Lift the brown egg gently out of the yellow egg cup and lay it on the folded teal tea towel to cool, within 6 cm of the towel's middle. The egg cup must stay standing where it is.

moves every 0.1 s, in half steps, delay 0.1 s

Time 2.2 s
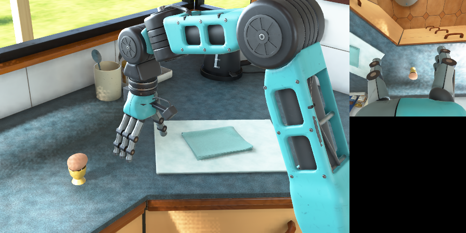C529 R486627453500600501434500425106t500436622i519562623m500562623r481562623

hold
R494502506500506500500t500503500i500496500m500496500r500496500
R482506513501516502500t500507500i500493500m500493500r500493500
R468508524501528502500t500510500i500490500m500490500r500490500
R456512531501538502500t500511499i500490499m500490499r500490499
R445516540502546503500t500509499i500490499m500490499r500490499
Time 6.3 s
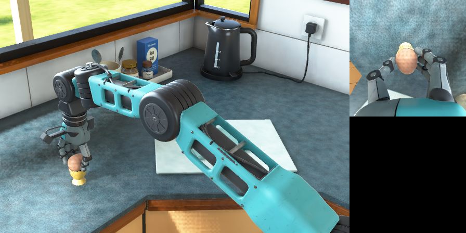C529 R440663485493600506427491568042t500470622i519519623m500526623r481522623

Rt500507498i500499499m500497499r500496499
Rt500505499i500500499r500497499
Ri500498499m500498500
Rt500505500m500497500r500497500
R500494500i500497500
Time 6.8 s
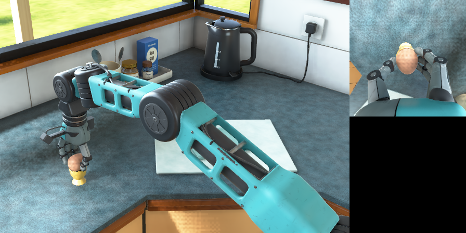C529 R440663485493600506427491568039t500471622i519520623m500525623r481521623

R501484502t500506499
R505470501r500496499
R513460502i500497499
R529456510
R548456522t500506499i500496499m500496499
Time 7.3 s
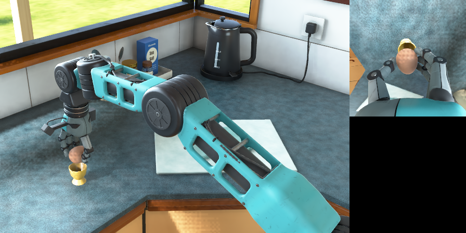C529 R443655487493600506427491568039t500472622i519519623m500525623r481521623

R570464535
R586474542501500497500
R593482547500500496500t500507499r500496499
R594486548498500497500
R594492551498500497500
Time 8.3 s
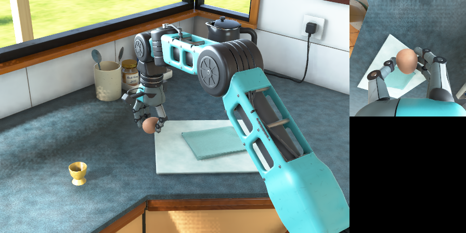C529 R493648512497600504427495568038t500471622i519519623m500525623r481520623

R593506549t500508498
R593510549499500498500
R594512551497500499500
R592516552496500498500
R591522550
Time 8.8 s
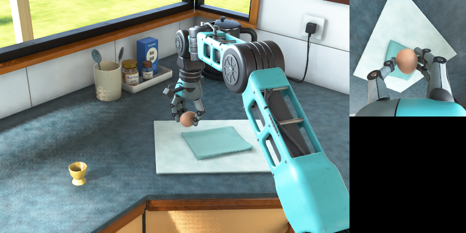C529 R519650526499600501427499568038t500472622i519519623m500525623r481520623

R587528548499500498500
R576536541
R558546531497500499500
R535548519
R518546510
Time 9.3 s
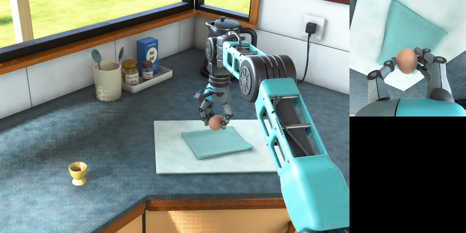C529 R537661536500600499427500568038t500472622i519519623m500525623r481520623

R507536503
R503522501
R498510501
hold
R500500500
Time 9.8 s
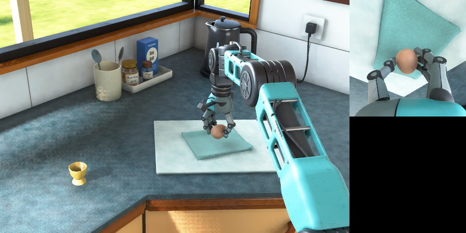C529 R538667537500600500427500568038t500472622i519519623m500525623r481520623

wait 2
R500504500
R500508500
R500510500
R499510498
R499510498
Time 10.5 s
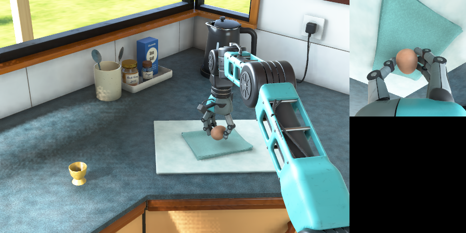C529 R538669537500600500427500568038t500472622i519519623m500525623r481520623

R500510500
R501508502
R500506500
R500504500
R500504500
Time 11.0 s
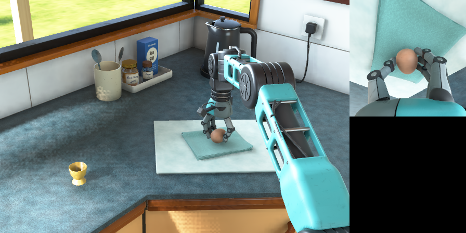C529 R538671536500600500427500568038t500472622i519519623m500525623r481520623

hold
hold
R500500500
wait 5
R500500500t500505499i500497499m500497499r500497499
R500498500t500501500i500499500m500499500r500499500
Rt500499500i500501500m500501500r500501500
hold
Rt500499500i500501500m500501500r500501500
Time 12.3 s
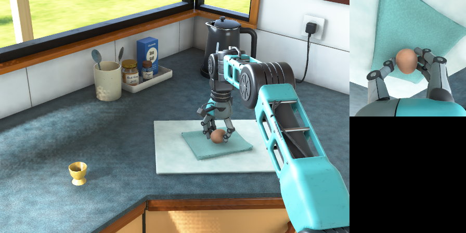C529 R538671536500600500427500568041t500470622i519520623m500526623r481522623

R500498500i500502500m500502500r500501500
R500492500t500496500i500504500m500504500r500504500
R500486500t500493500i500510500m500507500r500510500
R500472500t500490500i500515500m500510500r500514500
R500456500t500488500i500516500m500512500r500515500
R501440497t500487500i500515500m500512500r500514500
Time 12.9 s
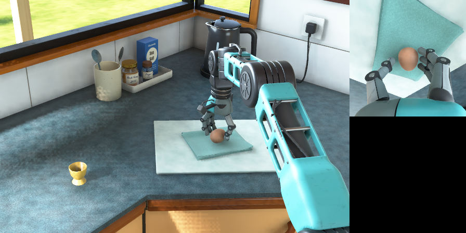C529 R538666536500600500427500568056t500463622i519531624m500534623r481532624

R501428497m500509500r500510499
R501428497t500495500m500505500
R501434497t500499500
R501446497
R501462497i500501500
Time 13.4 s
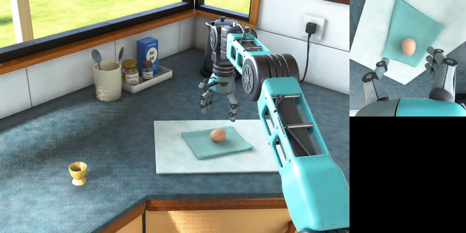C529 R538647536500600500427500568075t500454622i519543624m500544623r481544623

R502480499
R500494500
hold
hold
hold
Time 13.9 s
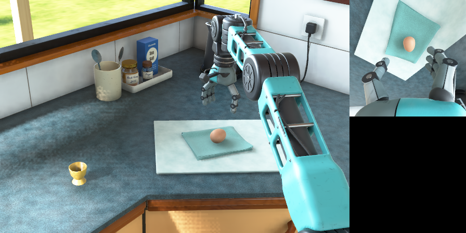C529 R538644535500600500427500568075t500454622i519544624m500544623r481544623

hold
hold
hold
hold
hold
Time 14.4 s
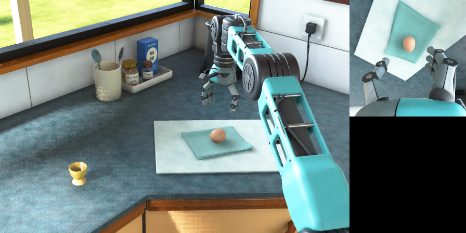C529 R538644535500600500427500568075t500454622i519544624m500544623r481544623

done
